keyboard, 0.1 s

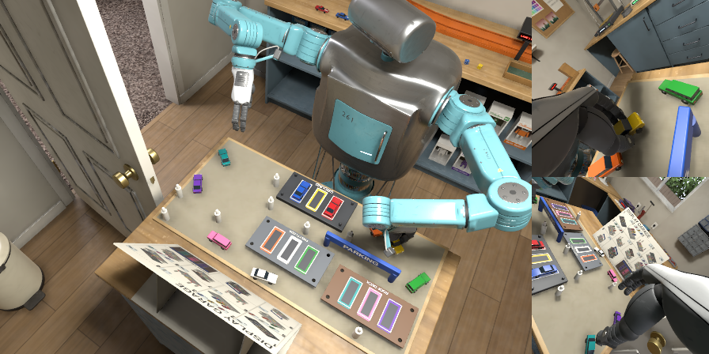R -43 800 804, 0 100 0, -21 0 -98, 80, tips 15 0 124, 21 94 125, 4 94 125. L 384 990 505, 0 100 0, -93 0 -36, 22, tips 15 -28 124, 21 -65 125, 4 -66 125. Base. Camera 1910, 2 81 59, 100 -2 0

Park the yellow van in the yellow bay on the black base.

L> a11 r10 w9 q7 x15
